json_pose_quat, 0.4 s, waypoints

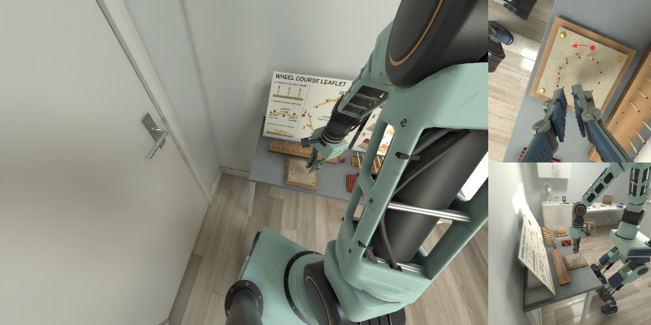R 414 90 86, 0 -1 -100, 61 79 0, 12. Camera -19 168 648, 48 26 -84, 47 -88 0
{"arm": {"position": [0.414, 0.090, 0.086], "rotation": [0.002, 0.323, 0.946, -0.002], "gripper": 0.012}}

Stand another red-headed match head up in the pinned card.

{"arm": {"position": [0.480, 0.113, 0.090], "rotation": [0.001, 0.032, 0.999, -0.003]}}
